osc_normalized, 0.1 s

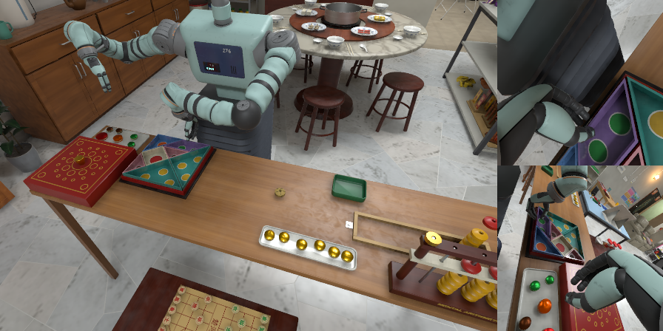R 298 -404 221, -1 0 -100, 63 77 -1, 12, tips 13 27 104, 18 52 105, 3 52 105. L 293 -81 53, 35 -6 -94, 93 -11 35, 12, tips 12 -27 105, 18 -51 105, 3 -52 105. Base. Camera 1030 419 727, -68 -23 -70, -32 95 -1

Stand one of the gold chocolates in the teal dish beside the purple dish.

[0.000, 0.000, 0.000, 0.000, 0.000, 0.000, 0.70, 0.000, 0.000, 0.000, 0.000, 0.000, 0.000, 0.000, 0.000, 0.000, 0.001, 0.000, 0.054, 0.000, 0.000, 0.000, 0.71, 0.000, 0.000, 0.000, 0.000, -0.004, 0.006, 0.000, 0.000, 0.000, 0.000, 0.000, 0.000]
